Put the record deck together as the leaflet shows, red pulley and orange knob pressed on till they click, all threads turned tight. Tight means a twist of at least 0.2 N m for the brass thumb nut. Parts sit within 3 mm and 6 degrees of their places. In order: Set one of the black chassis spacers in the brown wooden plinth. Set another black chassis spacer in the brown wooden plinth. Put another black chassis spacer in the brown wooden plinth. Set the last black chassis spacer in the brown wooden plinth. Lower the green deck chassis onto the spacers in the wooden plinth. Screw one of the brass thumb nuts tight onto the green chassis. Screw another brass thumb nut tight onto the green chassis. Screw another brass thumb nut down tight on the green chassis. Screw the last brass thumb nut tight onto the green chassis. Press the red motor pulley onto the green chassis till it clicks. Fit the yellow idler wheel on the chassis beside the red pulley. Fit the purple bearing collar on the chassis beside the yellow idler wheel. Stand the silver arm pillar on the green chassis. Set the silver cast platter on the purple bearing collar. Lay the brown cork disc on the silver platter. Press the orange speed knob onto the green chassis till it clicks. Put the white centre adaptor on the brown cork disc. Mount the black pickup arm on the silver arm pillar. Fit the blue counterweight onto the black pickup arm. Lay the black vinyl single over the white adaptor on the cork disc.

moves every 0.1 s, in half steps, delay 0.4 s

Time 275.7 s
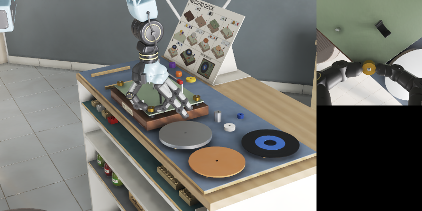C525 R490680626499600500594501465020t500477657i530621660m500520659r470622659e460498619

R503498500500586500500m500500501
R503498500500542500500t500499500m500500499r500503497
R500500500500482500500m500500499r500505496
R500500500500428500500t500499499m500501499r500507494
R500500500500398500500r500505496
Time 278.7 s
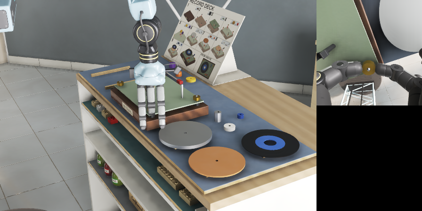C525 R490680626499600500505500400021t500475658i530601673m500520659r470603673e461498629

R500500500502390501500t500501500i500512493m500501501r500509494e494504454
R500500500502418501500t500505500i500523484m500497501r500521484
R498500499500462500500t500504499i500519487m500496499r500518487
R499500502500520500500t500512495i500506496m500483491r500506495
R500500500500572500500t500519489i500493505m500471481r500493505
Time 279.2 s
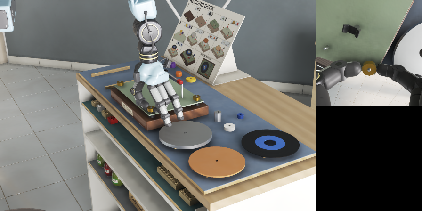C525 R490680627500600500578500438026t500474657i530601673m500523659r470603673e461498623

R501498498500604500500t500521488i500492506m500468479r500492506
R500498500500612500500t500517490i500493505m500473483r500493505
R500496500498614499500t500508496i500501500m500486493r500499500
R501496498498612499500t500499500i500505497m500500501r500504497e502496528
R501498498500582500500m500501500
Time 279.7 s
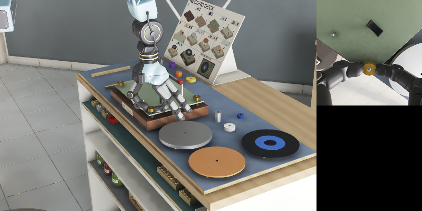C525 R490681626499600500586501450019t500478657i530619662m500520658r470618662e460499621

R501498498500538500500t500499499
R501500498500480500500t500500499m500500499
R502500501500428500500
R499500502500396500500m500501500
R498500499500386500500
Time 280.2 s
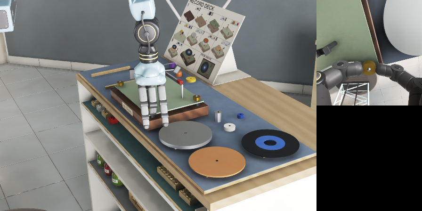C525 R490680627499600500509500400022t500476657i530618663m500521659r470616664e461498628

R499500502502386501500
R498500499502388501500t500500501i500504496m500502501r500506495
R500500500500418500500t500509497i500503497m500486494r500504497
R499500502500462500500t500518492i500498502m500473485r500497503
R499500502500520500500t500523487i500492506m500467477r500492506
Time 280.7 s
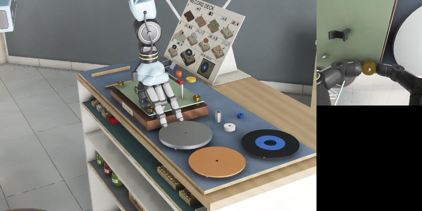C525 R490680627500600500564500423024t500475657i530619662m500522659r470617663e461498624

R500498500500574500500t500520489m500470481r500492506
R500498500500604500500t500518491i500492506m500472484r500492506
R501498498500612500500t500515493m500477488r500492505
R501498498500614500500t500507497m500488495r500498501
R501500498498614499500t500500499i500504497m500499500r500504497
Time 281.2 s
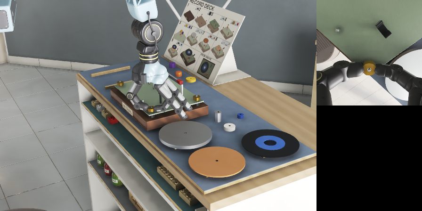C525 R490681626499600500594501465017t500479656i530619662m500519658r470617664e460499619

R501500498498584499500t500500499m500500499
R501500498500538500500t500500499m500500499
R501500498500480500500t500500499m500500499
R500500500500428500500t500499499m500500499e497502476
R499500502500396500500
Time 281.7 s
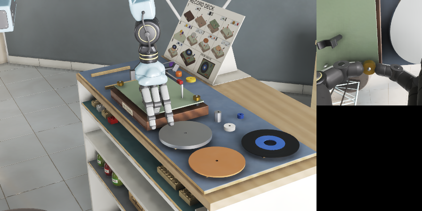C525 R490680627499600500522500402019t500478657i530608670m500520659r470610668e461498628

R498500499500386500500m500500499
R500500500500386500500
R500500500500388500500t500500501i500507495m500502501r500507495
R499500502500418500500t500510497i500515489m500487495r500508494
R498500499500462500500t500519491i500510492m500473484r500499500
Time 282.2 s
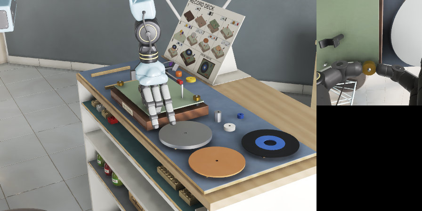C525 R490680626500600500546500411023t500475656i530608670m500522658r470613666e461498625

R500500500500520500500t500525486i500502498m500464475r500495504
R500500500500572500500t500522488i500495503m500467478r500492506
R500500500500604500500t500521489i500496503m500468480r500492505
R501500498502614501500t500517491m500472484r500493505
R501500498502614501500t500508496m500486493r500500501e503500520
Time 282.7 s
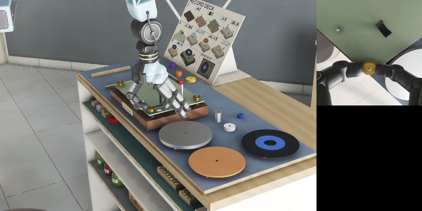C525 R490680626500600500596500471019t500478656i530617664m500520658r470619662e460498619

R501500498500612500500t500500499i500503498m500499500r500505497
R501500498500584500500t500500499m500500499
R501502498500538500500t500500499m500501500r500504497
R498502499500480500500t500500499r500503498
R498500499500428500500t500499500m500501500
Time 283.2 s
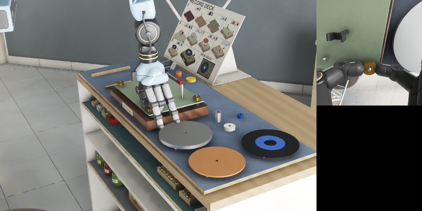C525 R490680627500600500541500409018t500478657i530608670m500520658r470610669e461498626

R500500500499396502500r500502498
R500500500499384502500r500501499e496502460
R498500499502384501500m500500499
R500500500502382501500t500500501i500503498m500502501r500505496
R500500500500414500500i500514489m500498501r500510491
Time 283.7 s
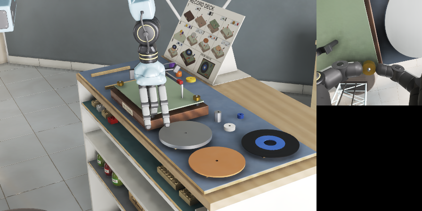C525 R490680627500600500526500404022t500476656i530611668m500522659r470614666e461498628

R500500503500462500500t500505498i500512490m500493498r500508494
R499500502500520500500t500516493i500506495m500478488r500499500
R500500497500572500500t500524486i500498502m500467477r500492506
R500498500500604500500t500522487i500494505
R502498501500614500500t500521489i500493505m500470482r500492506
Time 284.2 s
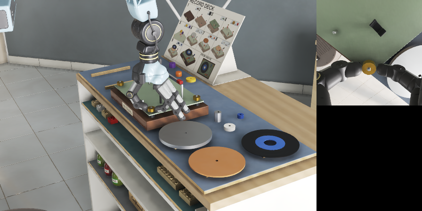C525 R490680626500600500594500467025t500475657i530615666m500523659r470619662e460499618

R503498500501614498500t500517491i500493505m500474485r500492505
R503498500500612497500t500515493i500494504m500477488r500492505
R504498498498584499500t500513494i500493504m500480490r500492505
R504498498500542500500t500511495i500494504m500483492r500492505
Rt500509496i500494503m500486494r500492504
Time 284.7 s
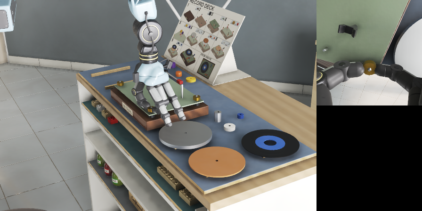C525 R490681626499600500559501419017t500479656i530614666m500519658r470614665e461498624

R501500498500500500500t500507497i500495503m500489495r500491504
R500500500500500500500t500506497m500492496r500493503
Ri500496502
Ri500498501
hold
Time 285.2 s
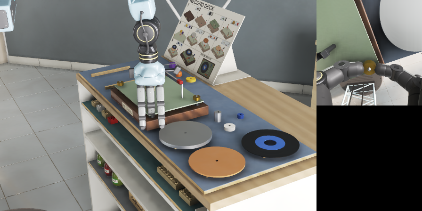C525 R490680627500600501504501400018t500478657i530604672m500519659r470601673e461498628

Ri500499500
R500500500
hold
Ri500497501
hold
Rt500504499m500494498
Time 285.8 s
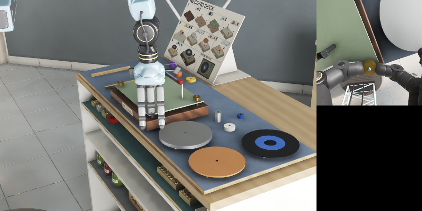C525 R490680627500600500504500400019t500478657i530599675m500520659r470595676e461498628

R501500498t500501500i500501499m500498500
Rt500499500i500502499m500501500
R501500498500498500500
R501502498500486500500t500499499
R501502498499446502500i500501500m500501500
R500500500499408502500t500498500i500502499m500502500r500502499
R498500499500390500500t500498500m500502500
R498500499500388500500
R499500502500388500500
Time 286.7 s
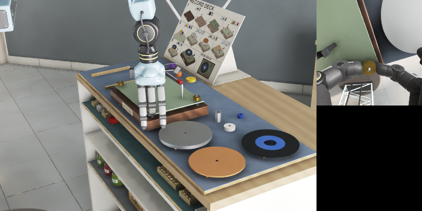C525 R490680627500600500508500400022t500476658i530598675m500522659r470595676e461498628

R499500502502402501500t500503501i500525483m500498501r500529482
R500500500502442501500t500502500m500499500
R501500498500494500500t500509497i500515490m500488495r500517489
R500500500500554500500t500517491i500497502m500475485r500498502
R499500502500594500500t500520488i500492506m500471481r500493506
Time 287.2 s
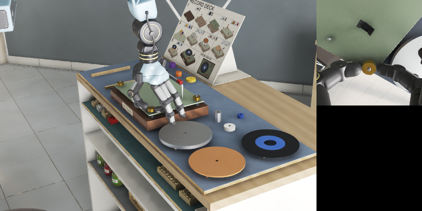C525 R490680627500600500590500456027t500474657i530601673m500524660r470598674e460498622

R500498500500612500500t500519489i500492506m500471482r500491507
R501496498498614499500t500512494i500497502m500480490r500497503e502496531
R501496498498612499500t500502499i500503498m500495498r500503498
R501498498500598500500t500499500i500505496m500501500r500506496
R501498498500558500500t500499500
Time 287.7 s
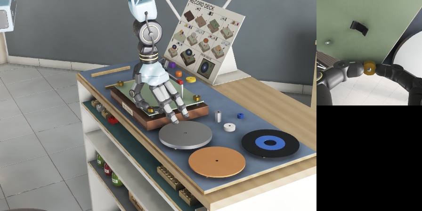C525 R490681626499600500573501432018t500479656i530615664m500520658r470617664e461498622

R501500498500506500500m500501499
R500500500500446500500t500500499
R500500500500404500500
R500500500500388500500
R500500500500388500500
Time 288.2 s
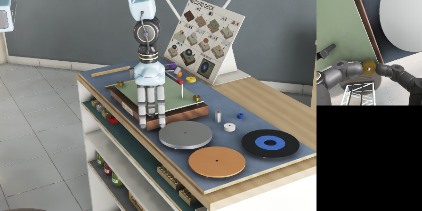C525 R490680626499600500504500400022t500476658i530618662m500521659r470619662e461498628

R499500502502388501500
R498500499502402501500t500506498i500505497m500492498r500505496
R498500499500442500500t500516493i500499501m500478489r500502498
R499500502500494500500t500523487i500493505m500467478r500497502
R500500500500554500500t500521488m500469479r500492506
